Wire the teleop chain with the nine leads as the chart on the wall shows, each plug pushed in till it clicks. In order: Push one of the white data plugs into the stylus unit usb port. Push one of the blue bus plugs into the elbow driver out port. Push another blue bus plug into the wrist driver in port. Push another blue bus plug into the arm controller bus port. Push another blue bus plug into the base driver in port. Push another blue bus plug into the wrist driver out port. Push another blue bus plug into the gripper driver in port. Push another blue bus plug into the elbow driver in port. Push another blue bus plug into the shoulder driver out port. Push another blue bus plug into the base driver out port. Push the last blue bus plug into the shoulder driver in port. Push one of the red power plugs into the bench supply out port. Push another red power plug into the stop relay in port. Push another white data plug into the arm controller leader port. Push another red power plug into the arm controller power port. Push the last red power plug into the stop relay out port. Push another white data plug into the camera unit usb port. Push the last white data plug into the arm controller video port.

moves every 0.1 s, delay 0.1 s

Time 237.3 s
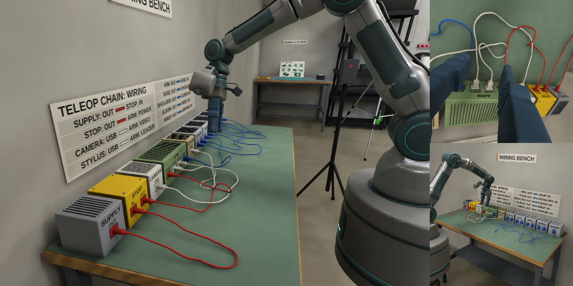C520 R498563449491595470473469409045e583464431

hold
hold
hold
hold
hold
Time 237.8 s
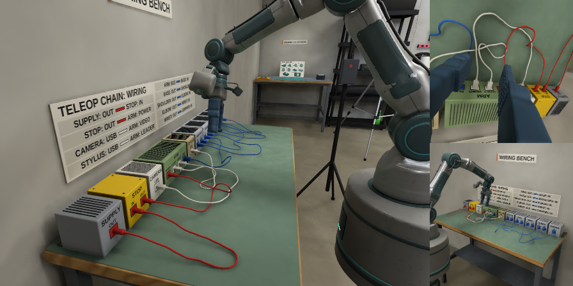C520 R498563449491595470473469409045e583464431

hold
hold
hold
hold
hold
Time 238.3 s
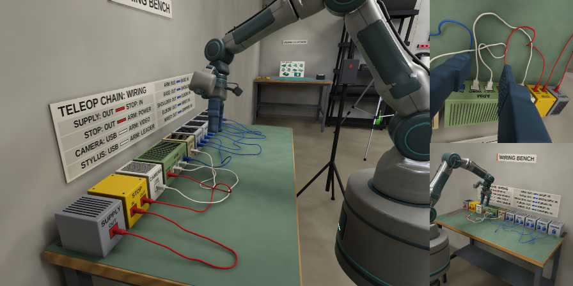C520 R498563449491595470473469409045e583464431

done
